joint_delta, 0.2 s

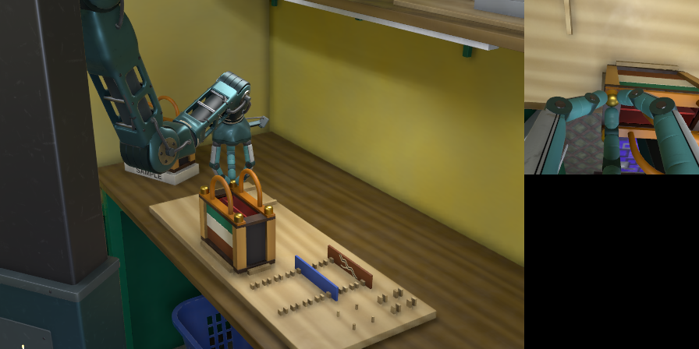R joints 12 14 94 25 -77 142, 508 -41 170, -1 0 -100, -88 -47 1, 15, tips 0 -15 153, 14 8 153, -13 8 152. Torso joints 823. Base. Camera -844 -684 813, 85 36 -39, 38 -92 -1

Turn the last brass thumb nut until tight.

R508503504530474450498t500501500i498500500m501500500 B500500500
